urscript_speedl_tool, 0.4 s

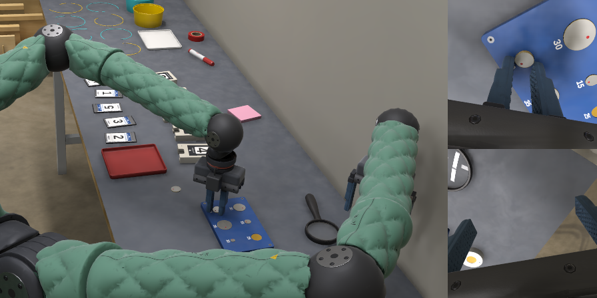R 397 837 1163, 0 100 0, 86 0 -52, 110. L 66 959 1313, 0 100 0, 93 0 -36, 19. Camera 984, 5 52 86, 100 -9 0

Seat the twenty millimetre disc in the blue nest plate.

speedl(in_tool([0.000, 0.000, 0.000, 0.00, 0.00, 0.00]), a=5) # right
rq_move(0) # right
speedl(in_tool([-0.002, 0.001, 0.004, 0.00, 0.00, 0.00]), a=5) # left
rq_move(217) # left
